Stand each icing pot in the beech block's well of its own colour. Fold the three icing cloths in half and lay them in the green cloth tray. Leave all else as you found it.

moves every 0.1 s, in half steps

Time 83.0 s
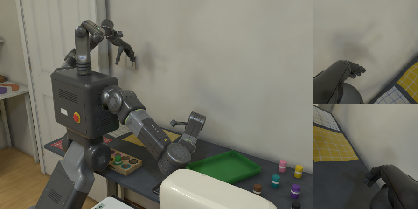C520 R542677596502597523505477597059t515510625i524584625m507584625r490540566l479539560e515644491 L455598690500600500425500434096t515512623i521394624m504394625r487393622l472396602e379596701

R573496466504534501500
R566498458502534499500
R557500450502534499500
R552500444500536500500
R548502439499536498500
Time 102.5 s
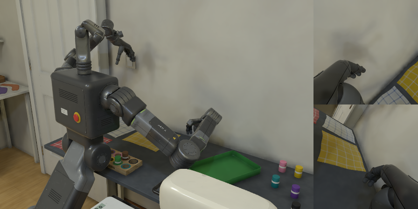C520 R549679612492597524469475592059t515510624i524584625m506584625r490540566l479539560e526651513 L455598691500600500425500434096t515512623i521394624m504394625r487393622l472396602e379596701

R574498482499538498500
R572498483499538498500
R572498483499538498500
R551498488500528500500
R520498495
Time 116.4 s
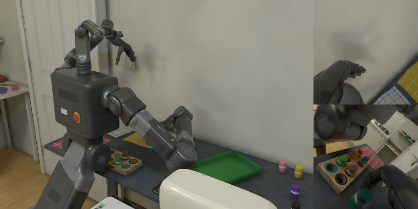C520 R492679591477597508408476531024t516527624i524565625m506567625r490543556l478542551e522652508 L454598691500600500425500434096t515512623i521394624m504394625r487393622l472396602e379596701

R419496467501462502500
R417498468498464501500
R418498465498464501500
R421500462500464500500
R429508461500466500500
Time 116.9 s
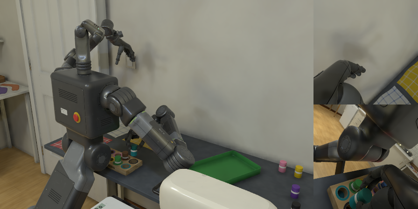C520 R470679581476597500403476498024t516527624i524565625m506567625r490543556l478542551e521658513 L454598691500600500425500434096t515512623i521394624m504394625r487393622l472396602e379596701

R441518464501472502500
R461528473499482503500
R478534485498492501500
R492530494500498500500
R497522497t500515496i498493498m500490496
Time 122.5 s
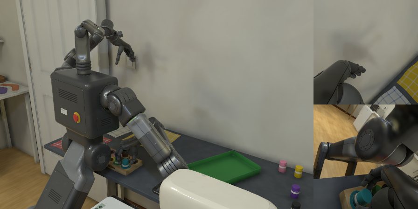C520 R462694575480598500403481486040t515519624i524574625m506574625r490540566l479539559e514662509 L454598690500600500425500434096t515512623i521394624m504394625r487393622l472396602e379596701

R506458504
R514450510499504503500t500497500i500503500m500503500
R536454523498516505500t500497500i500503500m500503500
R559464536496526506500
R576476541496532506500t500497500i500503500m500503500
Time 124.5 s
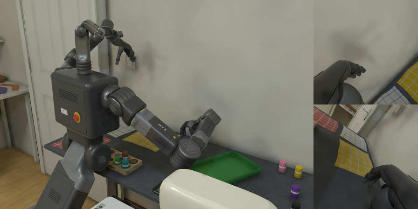C520 R541680607487597522454475585059t515510624i524584625m506584625r490540566l479539559e526649510 L455598691500600500425500434096t515512623i521394624m504394625r487393622l472396602e379596701

R579498506499538498500
R576496488500540500500
R574496474500540500500
R572498469499538498500
R572500464499538498500
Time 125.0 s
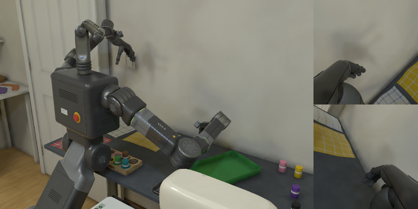C520 R562680603496597524487475596059t515510624i524584625m506584625r490540566l479539559e526646507 L455598690500600500425500434096t515512623i521394624m504394625r487393622l472396602e379596701

R567498466499536498500
R541498479499522498500
hold
hold
R496498501500500500500
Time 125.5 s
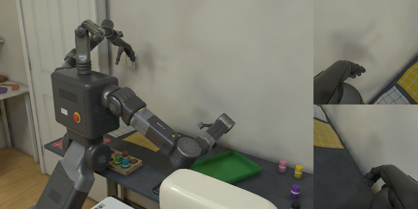C520 R570680599499597524499476597059t515510624i524584625m506584625r490540566l479539559e525645504 L455598690500600500425500434096t515512623i521394624m504394625r487393622l472396602e379596701

R502498499500504500500
R530496488500516500500
R557498474500530500500
R571498467500538500500
R573498466500538500500
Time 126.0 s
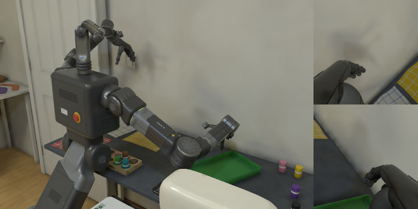C520 R583680593504597524521475595059t515510624i524584625m506584625r490540566l479539559e525643503 L455598690500600500425500434096t515512623i521394624m504394625r487393622l472396602e379596701

R572496469499538498500
R572496469499538498500
R572496469499538498500
R571498467499538498500
R571498467499538498500
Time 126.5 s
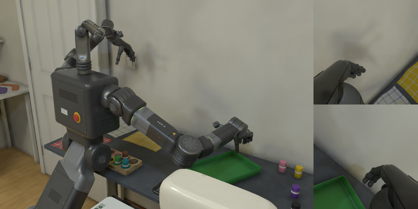C520 R603680584513597521553476581059t515510624i524584625m506584625r490540566l479539559e526641503 L455598690500600500425500434096t515512623i521394624m504394625r487393622l472396602e379596701

R571496467500538500500
R561498457500538500500
R550498442499538498500
R534498422499540498500
R521498408499540498500
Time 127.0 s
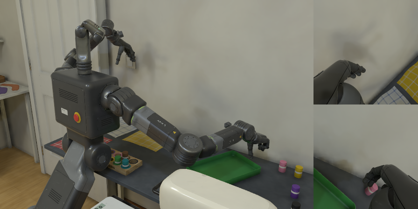C520 R617680568519597515578476557059t515510624i524584625m506584625r490540566l479539559e527639502 L455598691500600500425500434096t515512623i521394624m504394625r487393622l472396602e379596701

R514500402499538498500
R514498400500538500500
R514498402500538500500
R516500401500538500500
R516502401498538501500
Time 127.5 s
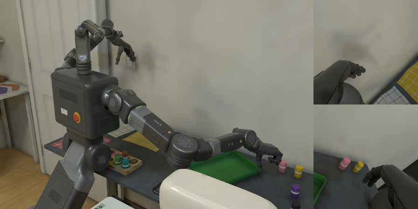C520 R622681541524597508593475527059t515510624i524584625m506584625r490540566l479539559e521635492 L455598690500600500425500434096t515512623i521394624m504394625r487393622l472396602e379596701

R516500401498538501500
R516500401498540501500
R516500401498540501500
R515500404497538499500
R517500403499538498500
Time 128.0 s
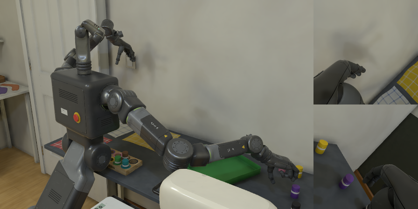C520 R627681514525597499597475493059t515510624i524584625m506584625r490540566l479539559e517638490 L455597690500600500425500434096t515512623i521394624m504394625r487393622l472396602e379596701

R518504411500536500500
R520506423498530501500
R521514446498520501500
R523522469499510498500
R521520486499504498500
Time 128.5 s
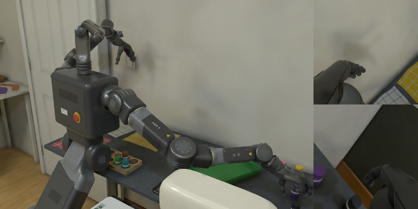C520 R633686498524597494593475473059t515510624i524584625m506584625r490540566l479539559e520638494 L455597690500600500425500434096t515512623i521394624m504394625r487393622l472396602e379596701

R513514495
R506504500
hold
hold
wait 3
R497496503
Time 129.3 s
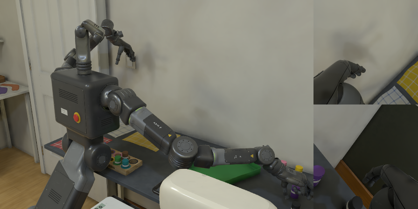C520 R635687497524597494593475473059t515510624i524584625m506584625r490540566l479539559e522639496 L455598690500600500425500434096t515512623i521394624m504394625r487393622l472396602e378596701

hold
hold
hold
R498504501t500501500
R497512499t500503500i500497500m500497500
R496520499t500505500m500498500
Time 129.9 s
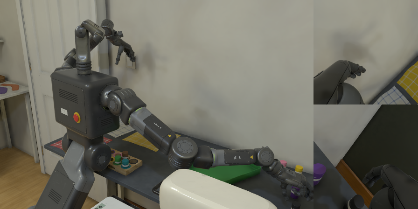C520 R634689497524597494593475473056t515511624i524582625m506583625r490540566l479539559e522640496 L455597690500600500425500434096t515512623i521394624m504394625r487393622l472396602e379596701

R496526499t500502500
R496532499t500501500m500499500
R496530501t500506499i500496500m500496499r500500499l500500499
R498522501t500499500i500499500m501500500r500500501l500499500
R498510501t500506500i500497500m500497500r500500499
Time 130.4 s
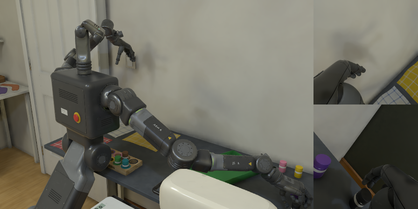C520 R634697497524597494593475473049t515515624i524579625m506580625r490540566l479539559e522643499 L455597690500600500425500434096t515512623i521394624m504394625r487393622l472396602e379596701

R498504501t500499500i500499500r500500501l500500501
Rt500505500i500498500m500498500r500500499
Rt500498500i500501500r500500501
Ri500501500
Rt500502500i500498500m500498500
Rt500505500i500495500m500496500
Rm500496500
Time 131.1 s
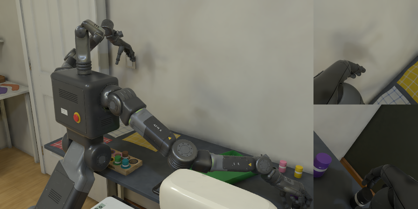C520 R634697497524597494593475473043t515518624i524576625m506576625r490540566l479539560e522644499 L455597690500600500425500434096t515512623i521394624m504394625r487393622l472396602e379596701

Rt500504500i500495500m500496500
Rt500504500i500496500m500496500
Rt500504500i500496500m500496500
Rt500504500i500496500m500496500
Rt500504500i500496500m500496500
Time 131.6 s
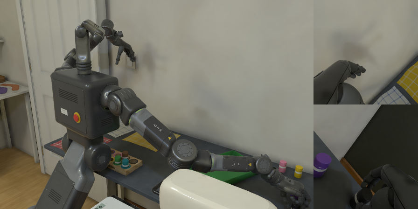C520 R634697497524597494593475473030t515524624i524569625m506570625r490540566l479539560e522644499 L455597690500600500425500434096t515512623i521394624m504394625r487393622l472396602e379596701

Rt500504500i500496500m500496500
Rt500499500i500496500m500501500
Rt500503499i500499500m500499500
Rt500510497i499497499m500496498r500500498l500500498
Rt501517496i499495499m500492498r500500497l501500497
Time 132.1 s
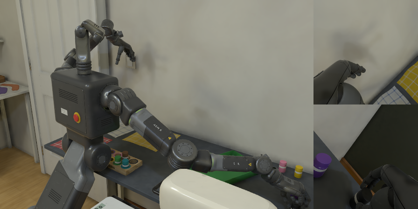C520 R634697497524597494593475473027t515525624i524567625m506569625r490540566l479539560e522644499 L455598690500600500425500434096t515512623i521394624m504394625r487393622l472396602e379596701

Rt501513497m500494498
Rr500500497l501501497
Ri499494498r500500497
Rm500493498l500500498
Rr500500497l500500498
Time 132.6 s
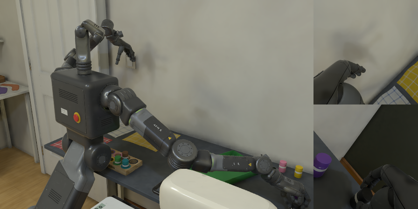C520 R634697497524597494593475473026t515527624i524566625m507569625r490540561l479540555e522644499 L455597690500600500425500434096t515512623i521394624m504394625r487393622l472396602e379596701

Rt501512497l500500498
R499494503r500501497l500501498
R496484501t501513497r500501497l500501498e501488491
R494472502l500501498e498482484
R492454503
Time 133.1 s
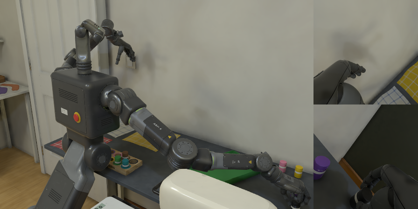C520 R633694497524597494593475473026t515527624i523566625m507569625r490541557l478541552e522642497 L455597690500600500425500434096t515512623i521394624m504394625r487393622l472396602e378596701

R492440507500498500500t501514497m499493498r500501499l500501499
R488434521500494500500i499494499
R482442540500486500500t501515496
R481464566500476500500i499493498r499501499
R480482588498468501500
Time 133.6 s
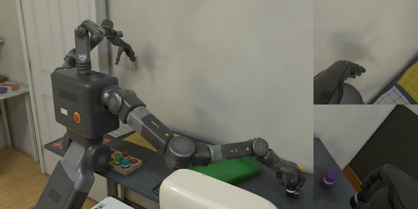C520 R630681508525597497596475486025t515527624i523566625m506569625r490542556l478542551e519636491 L454597690500600500425500434096t515512623i521394624m504394625r487393622l472396602e378596701

R479494596501464502500t501515496m500492498r499501499
R477496599501462502500t501516495m500492497
R477494599500462500500r500501500
R476494602502462499500e511486502
R478496601502462499500
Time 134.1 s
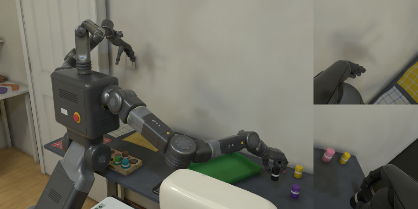C520 R624680535524597505595475520025t515527624i523566625m506568625r490543556l478542551e519635491 L455598690500600500425500434096t515512623i521394624m504394625r487393622l472396602e379596701

R478496601500462500500
R478494601500462500500
R479494598502464499500
R479494598502462499500
R477496597501462502500
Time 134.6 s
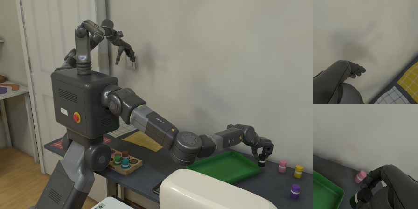C520 R618680562521597513582475551025t515527624i523566625m506568625r490543556l478542551e525634496 L455597690500600500425500434096t515512623i521394624m504394625r487393622l472396602e379596701

R477496597500462500500
R471496593502462499500
R458496574502464499500
R443496556500462500500
R434496540500462500500
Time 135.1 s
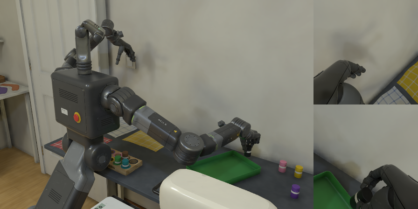C520 R607679582515597519560476577025t515527624i523566625m506568625r490543556l478542551e528639504 L455598691500600500425500434096t515512623i521394624m504394625r487393622l472396602e379596701

R427496534502462499500
R426496532501464502500
R425498533501464502500
R426498532500462500500
R426498532500462500500
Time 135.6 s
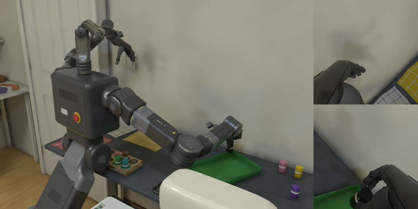C520 R588679591508597523530475592025t515527624i523566625m506568625r490543556l478542551e526639501 L455598690500600500425500434096t515512623i521394624m504394625r487393622l472396602e379596701

R427496534501464502500
R432498530501466502500
R456498520500478500500
R484498508500492500500
hold
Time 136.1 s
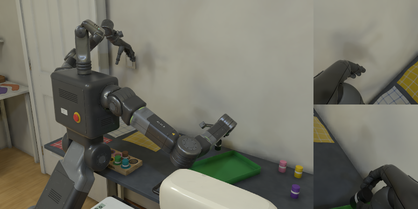C520 R576679596503597525511475596025t515527624i523566625m506568625r490543556l478542551e525641502 L455598690500600500425500434096t515512623i521394624m504394625r487393622l472396602e379596701

hold
hold
R467498514500484500500
R438496528500468500500
R425496535500462500500
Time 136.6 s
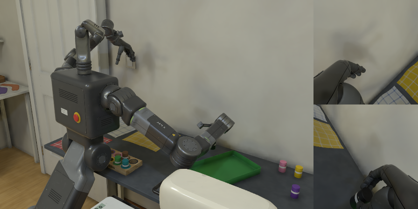C520 R568679600499597525497475597025t515527624i523566625m506568625r490543556l478542551e525643503 L455598690500600500425500434096t515512623i521394624m504394625r487393622l472396602e379596701

R427496534500462500500
R425498535500462500500
R425498533500462500500
R427498528501464502500
R426496519501464502500
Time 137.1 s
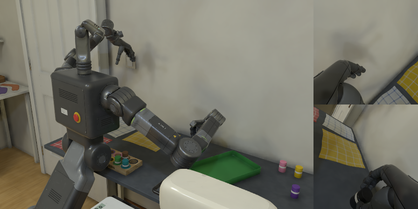C520 R548679608490597523464475590025t515527624i523566625m506568625r490543556l478542551e526648510 L455598691500600500425500434096t515512623i521394624m504394625r487393622l472396602e379596701

R425498505500462500500t500516496
R423496493500462500500
R423498487500464500500
R424498484500464500500
R424498484501462502500
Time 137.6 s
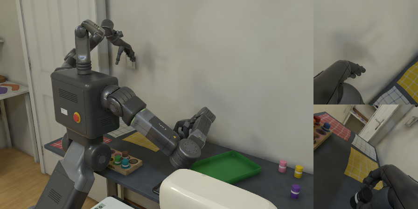C520 R527679605484597518435476572025t515527624i523566625m506568625r490543556l478542551e526649511 L455598690500600500425500434096t515512623i521394624m504394625r487393622l472396602e379596701

R424496484501462502500
R425496486500464500500
R425496486498464501500
R424498484498462501500
R423498485500462500500
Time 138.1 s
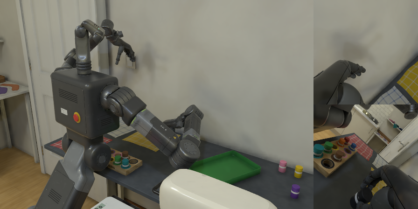C520 R507679601478597511414476545025t515527624i523566625m506568625r490543556l478542551e526652514 L455598691500600500425500434096t515512623i521394624m504394625r487393622l472396602e379596701

R424498484501462502500
R424496484501462502500
R423498485500462500500
R422498483500464500500
R424498476498464501500
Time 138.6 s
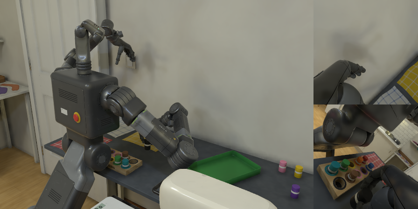C520 R486679596476597504404475513025t515527624i523566625m506568625r490543556l478542551e525657520 L454598691500600500425500434096t515512623i521394624m504394625r487393622l472396602e379596701

R424502470498464501500
R431510465500468500500
R441518465501474502500
R462528475501482502500
R480534484
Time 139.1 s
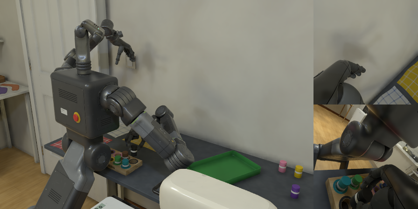C520 R471684588475597498404475490025t515527624i523566625m506568625r490543556l478542551e522662523 L454598691500600500425500434096t515512623i521394624m504394625r487393622l472396602e379596701

R491530493500496500500
R497520497
R500510500
hold
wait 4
R501498497
